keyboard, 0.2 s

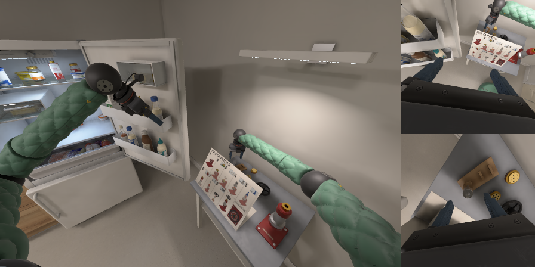R 277 728 785, 0 100 0, 100 0 0, 71. L -205 248 513, 38 81 46, 70 8 -71, 110. Base. Camera 1685, 0 54 84, 100 0 0

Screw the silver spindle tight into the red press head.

R> f22 w1 x19
